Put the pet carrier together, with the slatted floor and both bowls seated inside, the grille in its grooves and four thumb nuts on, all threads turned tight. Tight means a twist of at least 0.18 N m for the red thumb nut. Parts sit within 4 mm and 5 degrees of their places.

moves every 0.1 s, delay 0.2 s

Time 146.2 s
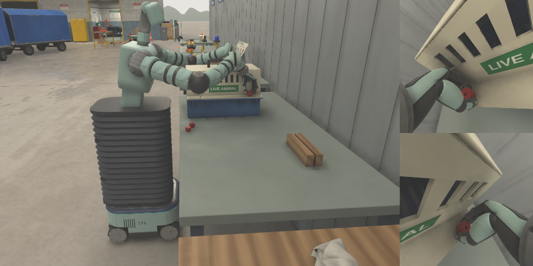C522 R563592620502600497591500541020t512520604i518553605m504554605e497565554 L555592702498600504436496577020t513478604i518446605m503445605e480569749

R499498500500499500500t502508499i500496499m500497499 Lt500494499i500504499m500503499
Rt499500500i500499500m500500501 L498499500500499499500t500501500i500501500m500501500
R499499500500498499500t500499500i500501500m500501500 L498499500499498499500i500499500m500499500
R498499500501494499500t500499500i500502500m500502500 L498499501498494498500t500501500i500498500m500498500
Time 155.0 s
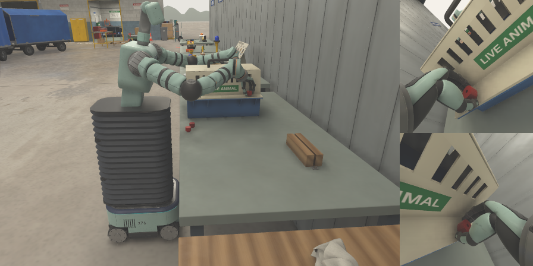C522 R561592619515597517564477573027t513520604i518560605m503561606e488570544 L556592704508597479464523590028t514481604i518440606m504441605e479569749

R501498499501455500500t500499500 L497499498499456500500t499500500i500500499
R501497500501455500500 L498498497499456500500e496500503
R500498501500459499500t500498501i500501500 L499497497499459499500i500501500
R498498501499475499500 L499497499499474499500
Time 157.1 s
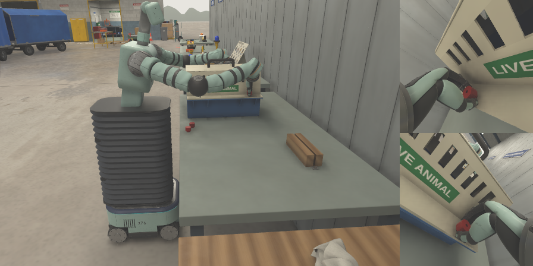C522 R562592619505597522521478595021t512523604i518557605m503556606e494569552 L556592703518597486425523562022t514479604i518444605m503445605e469569760

R497498502501543499500 L501498501499544499500t499487497
R498498502501539499500 L501499500500540499500t498487496i499512496
R499498502501532499500 L500498500501532500500
R499497501501517499500 L499498500501517500500
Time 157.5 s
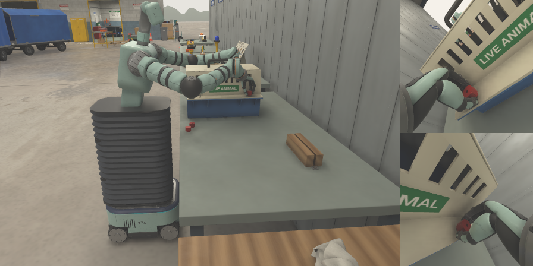C522 R562592619517597514573477565021t512523604i518557605m503557606e489567543 L556592704506597477475524594021t515478604i518443606m503446605e482567747

R499497500500505499500
Lt496488496
Rt503509498i500492498m501493498
L497498500500500500500
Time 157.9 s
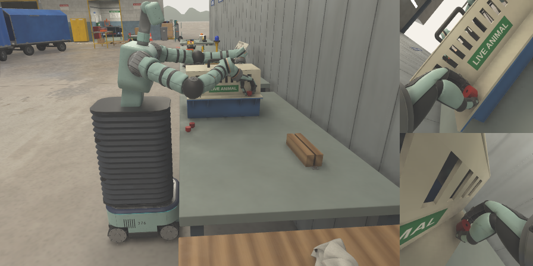C522 R562592619523597509591476534021t512523604i518557605m503557605e490568546 L557592703498597476511524596021t515478604i518443605m503446605e491560734

Ri499492498
hold
Rm500494498
Rt501507499i500495499m500496499 Lt497491498i500508498m501503499
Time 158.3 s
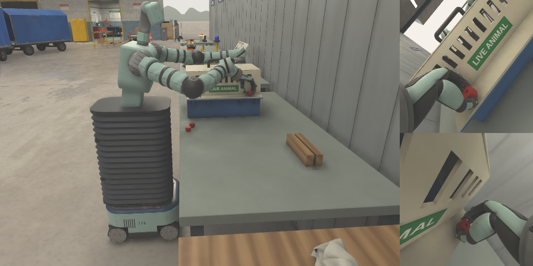C522 R562592619523597508591476534021t513522604i518557605m504556606e490568546 L556592703498597476511524596021t514478604i518443605m503446605e491560734

Rt500502500i500498500m500499500 Lt499497500i500502500m500501500
R499498501500498500500t500499500i500501500m500501500 L498498500500498500500t500501500i500499500m500499500
R499498500500493500500t500499500i500501500m500501500 L498499500500493500500t500501500i499499500m500499500e496510506
R498498500500486500500t500498500i500502500m500502500 L498499501500485500500t500502500i500498500m500498500
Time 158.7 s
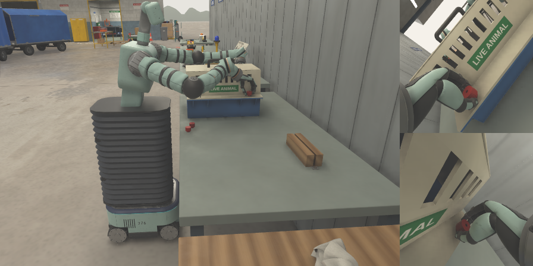C522 R562592619523597508591476534022t513522605i518557605m503557606e490568546 L556592703498597476511524596022t514479604i518443605m503446605e491560734

R498499499499472501500t500498500i500503500m500503500 L498499501500472500500t500502500i500498500m500497500
R499500498499461501500t500497500m501503500 L497498501500460500500i500498500
R500498498500457500500m501503500 L496498500500455500500t500501500m500497500
R501497498501455500500m500501499 L496498499499455499500t499500500m500497500
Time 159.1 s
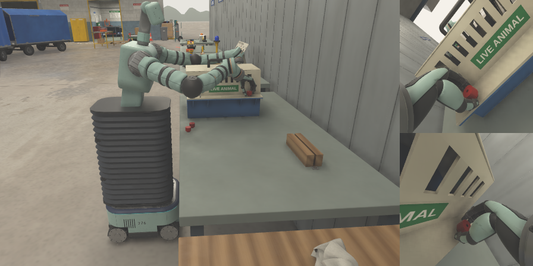C522 R562592619520597511584477550026t513520605i518559606m503559606e489566543 L557592703502597476494524597026t514481604i518441606m503444606e484567744

R501498498501455500500 L497498499499456499500e478503523
R501498500501455500500 L498499498499456500500t499500500
R500498501501455500500 L498499497499457500500
R500498501500459500500 L498498498499460499500
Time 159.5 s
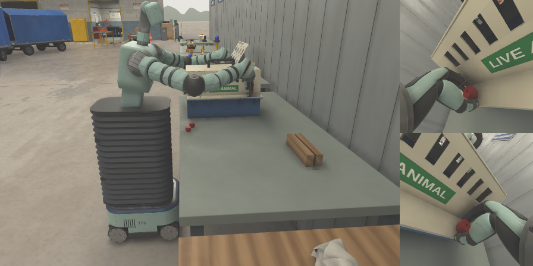C522 R562592619508597521536478591031t513518605i518561606m504562606e493566549 L556592704516597484434523572030t514482604i518439606m503440606e470571759

R499498500499475499500 L499497499499475498500
L500496500499491499500
R497498500499499500500 Lt499500500
hold
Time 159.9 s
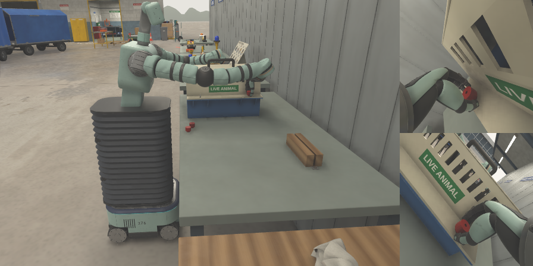C522 R563592619494597524474476594031t513517605i518561606m503561605e503560570 L556592703524597495405524520030t513482604i518439606m503439606e470571759

L499499500
hold
hold
hold
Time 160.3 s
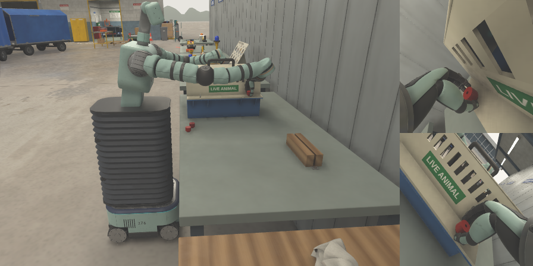C522 R562592619494597523473476593031t513517605i518561606m503561605e504560571 L556592703524597495405524518031t513483604i518439606m503439606e470571759

L498498500
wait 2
R497498499t500504500i500496500m500497500 Lt500498500i500504500m500503500
Rt500506500i500494500m500495500 Lt500495500i500506500m500506500
R497498500500501500500t500506500i500494500m500495500e500504505 Li500506500
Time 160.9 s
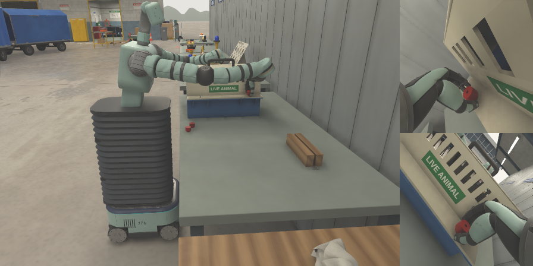C522 R562592619494597523473477593031t513517605i518561606m503561605e504560571 L556592703524597495405524518030t513482604i518439606m503439606e470571759

R497498500t500501500i500494500m500495500e500505505 L499498499500501500500t500501500i500507500m500506500
R497499500500501500500i500499500m500495500 L499498500500502500500i500501500m500506500
R498499500500505500500t501507498i499496498m500499499 L499499500501506500500t501496499i500504498m500501499
R498499499500522500500t502514497i499493498m500498499 L499499500501522500500t501488498i499507497m500501498e497498503
